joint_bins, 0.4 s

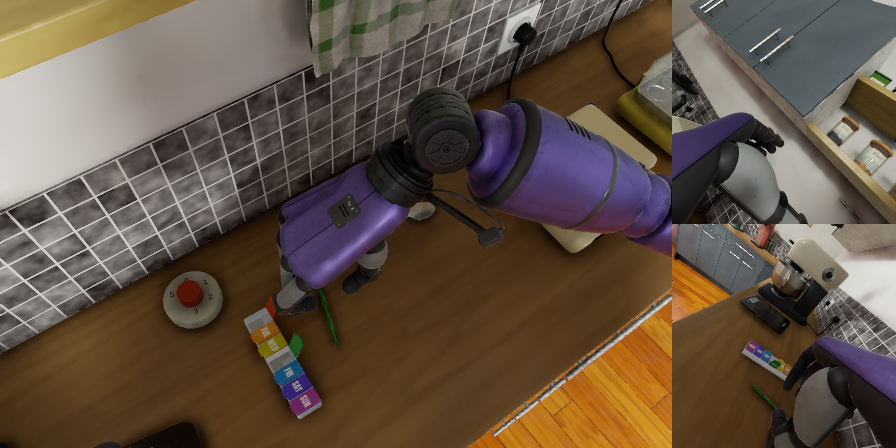R joints 44 38 -32 93 74 -76 -34, 796 -300 48, 5 5 -100, 44 89 7, 24, tips 29 46 196, 29 116 198, 11 76 130, -17 70 116, -37 68 105. L joints 22 -10 -12 130 -1 -51 78, 795 94 485, 64 -77 6, -74 -64 -20, 168, tips 26 19 216, 37 -182 218, 7 -183 219, -22 -184 213, -49 -181 180. Torso joints 521. Camera 571 -28 857, 31 -41 -86, -80 -60 -1

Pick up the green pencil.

140 118 122 101 138 109 129 28 129 130 128 128 127 128 128 128 128 128 128 128 128 128 128 128 128 128 128 128 128 128 255 128 128 128 128 128 128 128 128 128 128 128 128 128 128 128 128
